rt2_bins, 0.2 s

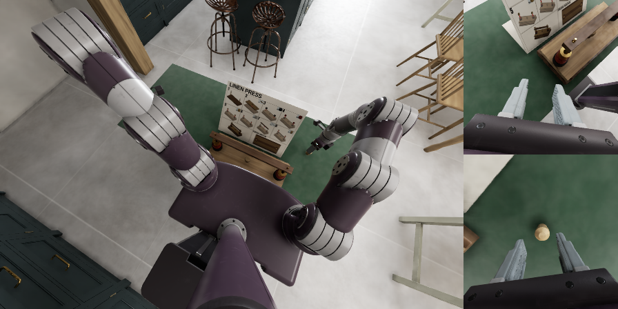R 498 -222 79, -1 0 -100, 86 -51 0, 51. L 236 429 272, 37 -44 -82, -77 -64 0, 42. Base. Camera -8 27 860, 32 16 -93, 45 -89 0

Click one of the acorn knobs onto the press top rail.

0 128 127 119 128 128 128 123 128 128 128 128 128 128 140 128 128 128
